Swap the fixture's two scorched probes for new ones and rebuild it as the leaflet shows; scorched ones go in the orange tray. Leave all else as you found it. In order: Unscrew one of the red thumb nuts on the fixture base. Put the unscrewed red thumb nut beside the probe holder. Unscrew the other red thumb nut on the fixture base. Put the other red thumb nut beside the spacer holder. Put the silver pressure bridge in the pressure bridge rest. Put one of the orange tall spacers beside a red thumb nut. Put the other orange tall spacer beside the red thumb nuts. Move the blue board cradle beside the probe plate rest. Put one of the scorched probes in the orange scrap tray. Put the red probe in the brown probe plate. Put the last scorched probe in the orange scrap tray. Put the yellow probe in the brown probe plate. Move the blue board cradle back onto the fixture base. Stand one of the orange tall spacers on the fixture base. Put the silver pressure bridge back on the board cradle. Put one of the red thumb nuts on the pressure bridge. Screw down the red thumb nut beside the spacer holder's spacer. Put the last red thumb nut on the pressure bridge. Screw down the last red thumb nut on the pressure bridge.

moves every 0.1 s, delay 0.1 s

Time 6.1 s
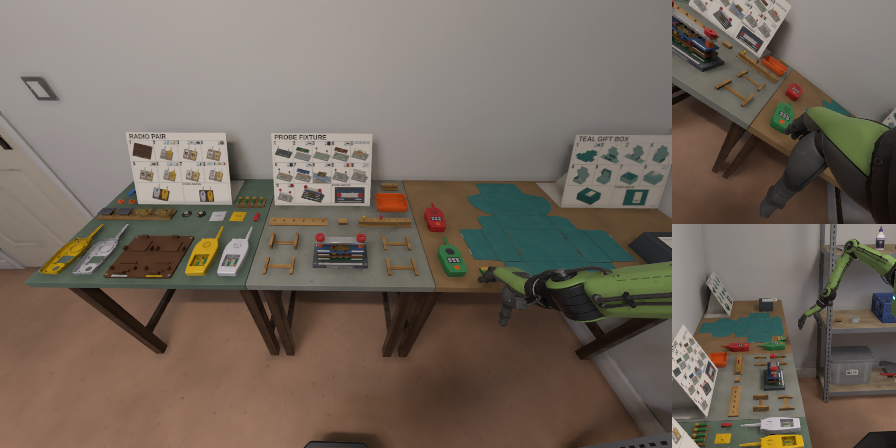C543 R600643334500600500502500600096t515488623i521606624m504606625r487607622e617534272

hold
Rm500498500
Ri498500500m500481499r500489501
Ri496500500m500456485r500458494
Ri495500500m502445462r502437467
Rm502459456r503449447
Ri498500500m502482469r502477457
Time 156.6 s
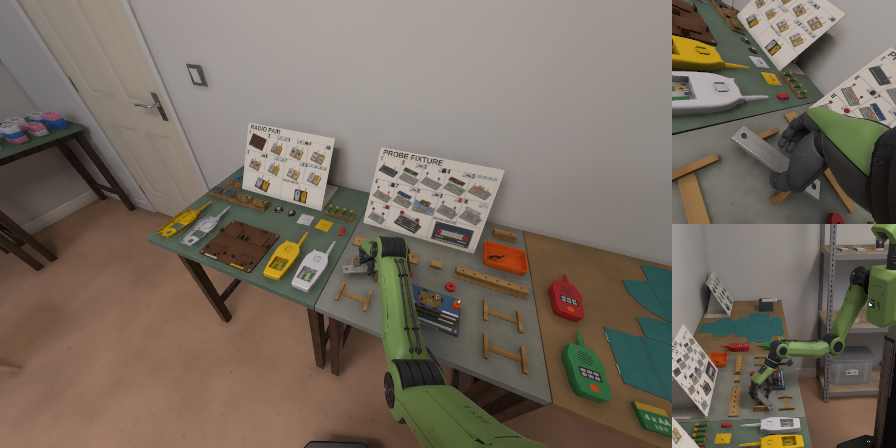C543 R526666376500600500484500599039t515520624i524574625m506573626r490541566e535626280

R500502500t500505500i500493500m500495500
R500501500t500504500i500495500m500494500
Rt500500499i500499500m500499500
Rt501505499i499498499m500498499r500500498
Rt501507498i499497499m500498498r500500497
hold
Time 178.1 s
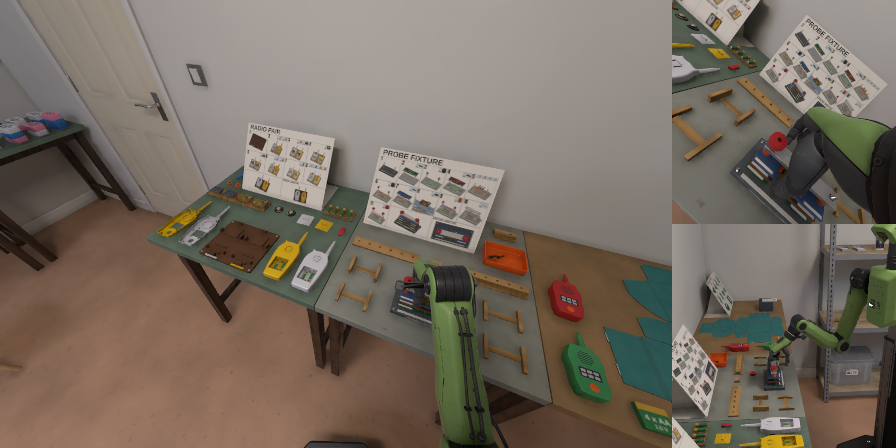C543 R554647339500600500521500598042t515508624i514587625m506543574r490540566e555637253

R481500485500492500500
R475500501499490500500
R479500517499491500500i503500501
R491501528i502504501
R506501527500502500500i501507500
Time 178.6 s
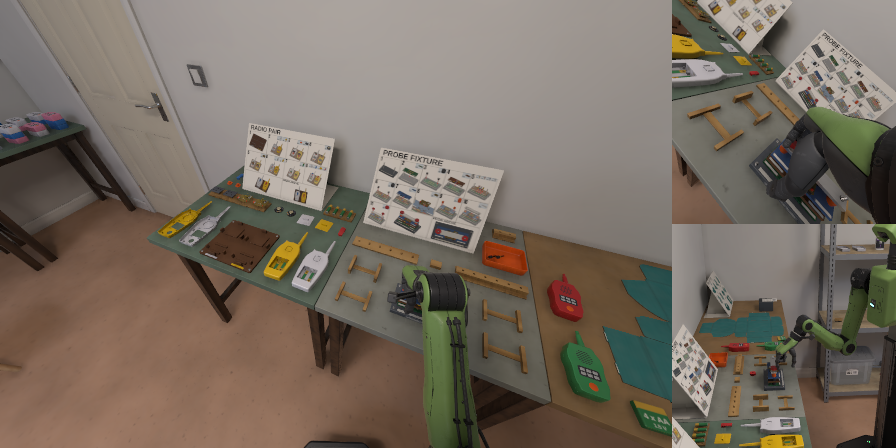C543 R546647341500600500509500600038t515508624i517579626m506543574r490540566e548637255

R519500518500507500500i499509500
R523500501500509500500i498508499
R519500484500509500500i498503500
R507500475i499499500
R492499476500497500500i499496500
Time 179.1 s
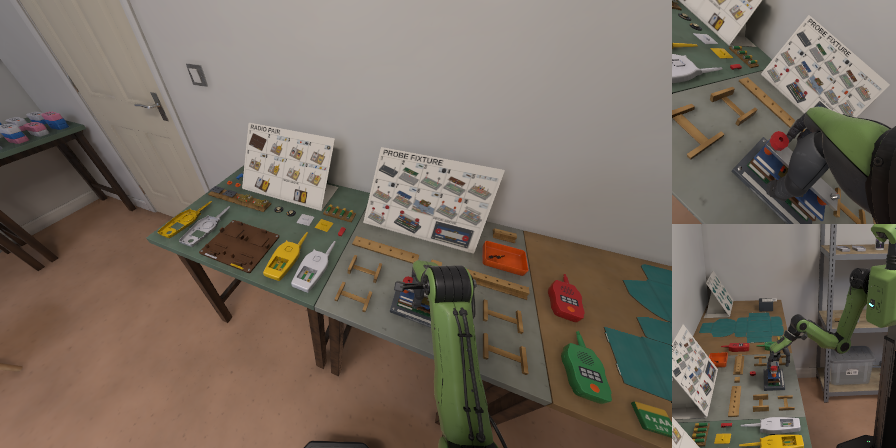C543 R554647339500600500521500598045t515508624i515593625m506543574r490540566e554637252

R481500486500492500500i500492500
R475500501500489500500i503492501
R478500517500491500500i503497500
R490501529i503502500
R506501527500501500500i501506500
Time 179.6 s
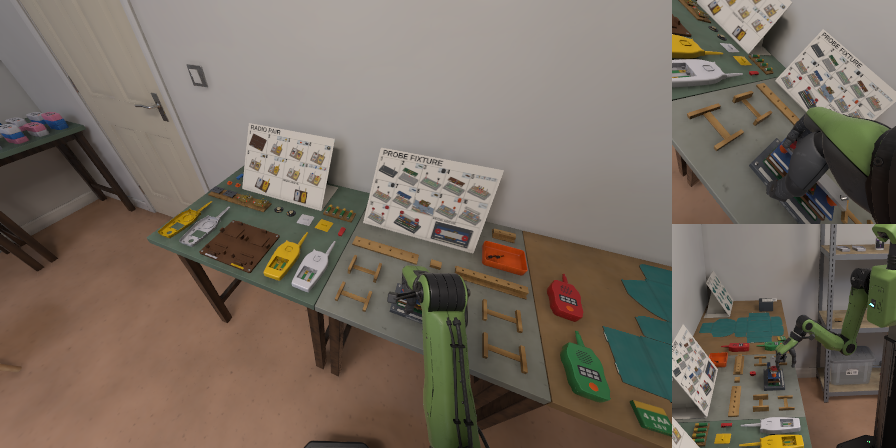C543 R546647341500600500509500600037t515508624i516577625m506543574r490540566e548637255

R520500517500507500500i500509500
R523500501500510500500i499509500
R519500485500509500500
R508500476500504500500i498500500
R493500475500497499500i498496501
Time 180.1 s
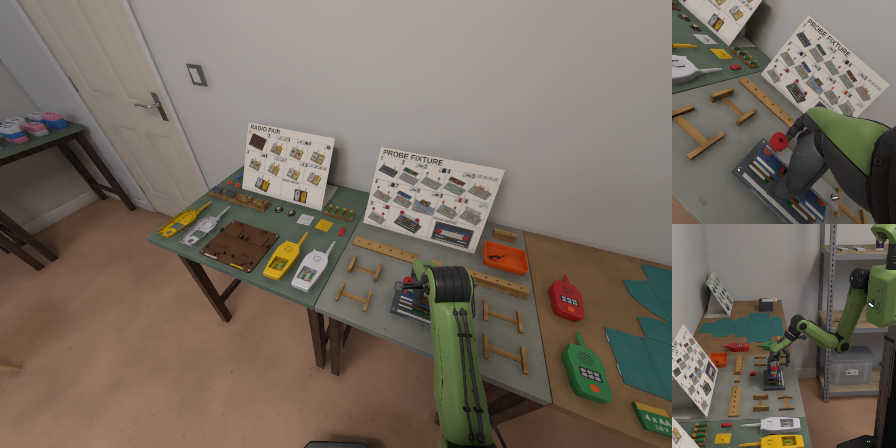C543 R554648339500600500521500598045t515508624i515592625m506543574r490540566e554637252

R481500485500492500500i499494501
R474500501500489500500i502492501
R477500517500491500500i503496501
R489500529
R505501528500501500500i501506500
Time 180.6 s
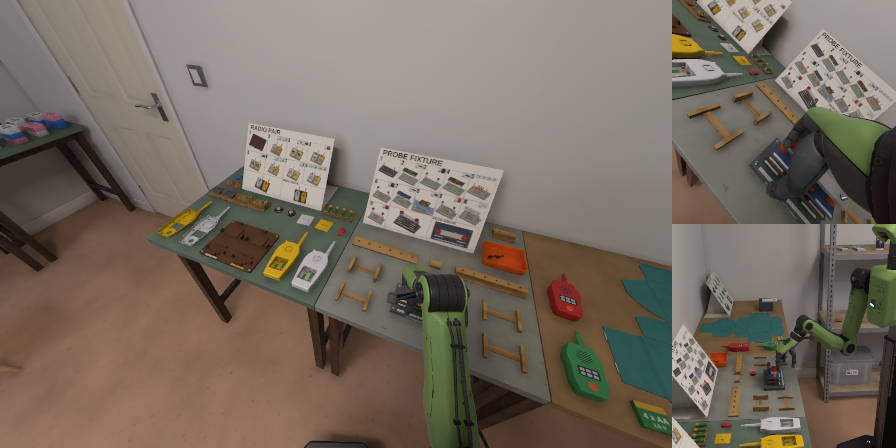C543 R547647341500600500509500600037t515508624i516577626m506543574r490540566e548637254

R520501518500507500500i500509500
R524500501500510500500i498509499
R520499485500509500500i498503499
R507499476500504500500
R492500475500497500500i499497500
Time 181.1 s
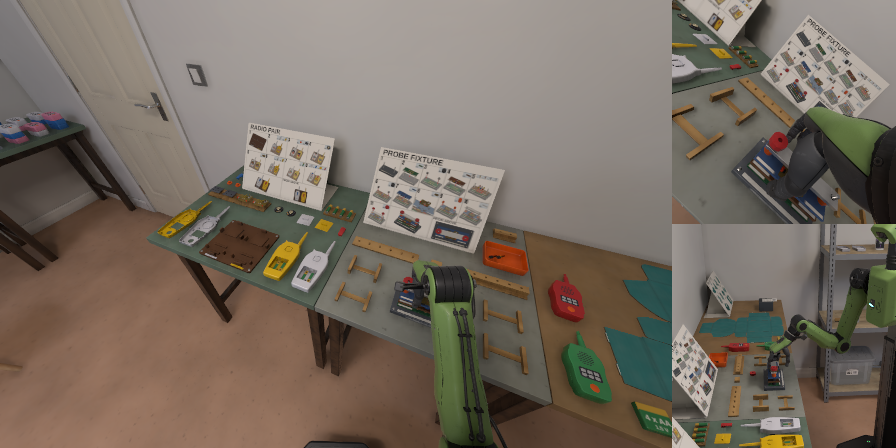C543 R554648339500600500521500598044t515508624i515591625m506543574r490540566e554637253

R481500485500492500500
R475500501500489500500i502493501
R478500517500490500500i503498501
R489501529
R505501528500502500500i502506500
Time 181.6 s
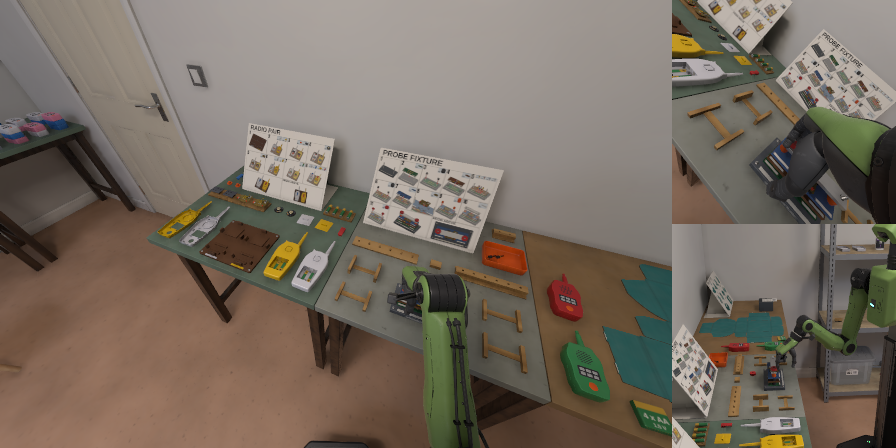C543 R546648341500600500509500600038t515508624i516578626m506543574r490540566e548637254

R520500518500508500500i500508500
R524500502500510500500i499507499
R519499485500508500500
R507499475i499500500
R493500475500498500500
